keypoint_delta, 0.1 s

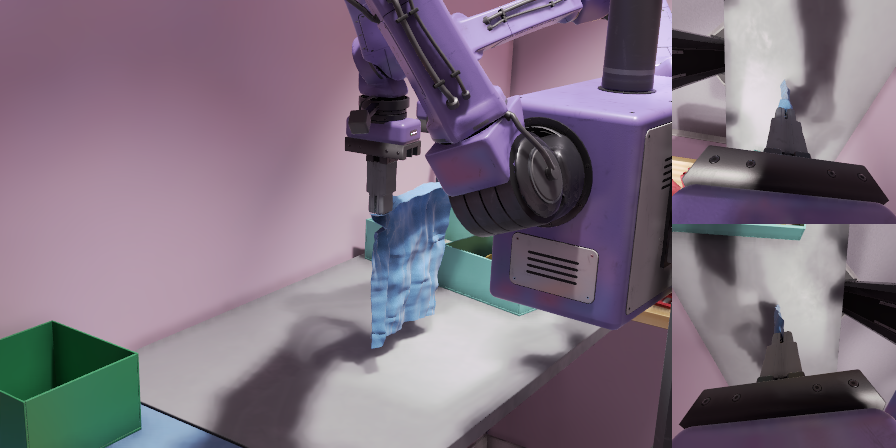R 181 362 1463, 1 100 -1, 82 -1 -57, 3. L 70 361 1305, 0 100 0, -82 0 57, 2. Base. Camera 625, 1 29 96, 100 -2 0

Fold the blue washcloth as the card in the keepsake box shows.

R500501501496499504504499498 L499501501504499496496499501 B500500500
